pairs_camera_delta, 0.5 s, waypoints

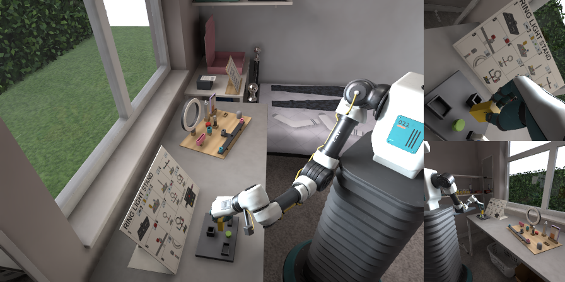R 36 301 1023, 0 57 82, -100 -5 4, 13, tips 15 35 126, 21 65 128, 2 63 130, -10 40 66, -21 39 59. Base. Camera 1002, -4 -78 -63

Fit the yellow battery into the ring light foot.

position x=+15 y=+53 z=-46 rotation rx=+0.9 ry=-1.0 rz=+1.2 grip=-13 thumb thumb_x=+1 thumb_y=+35 thumb_z=-16 index index_x=-1 index_y=-19 index_z=-5 middle middle_x=+2 middle_y=-15 middle_z=-6 ring ring_x=+0 ring_y=+0 ring_z=+0 little little_x=+0 little_y=+0 little_z=+0 | base forward=+0 left=+0 turn_left=+0.0
